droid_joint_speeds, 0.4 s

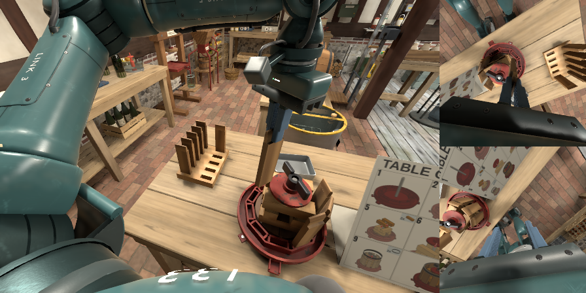R joints 134 63 -95 123 -53 108 -88, 297 -249 369, -1 -1 -100, -46 -89 1, 52. L joints 121 29 -94 102 -61 94 43, 392 76 336, 0 -1 -100, 52 85 -1, 7. Torso joints 393. Base. Head 29 40. Camera 104 40 530, 67 37 -64, 48 -88 0

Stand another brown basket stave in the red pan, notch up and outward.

[0.00, 0.00, 0.00, -0.01, 0.00, 0.00, 0.00, 0.53, -0.09, -0.34, 0.23, 0.10, 0.01, -0.04, -0.86, 1.00, -0.002, 0.000, 0.000, 0.000, 0.00, 0.00]
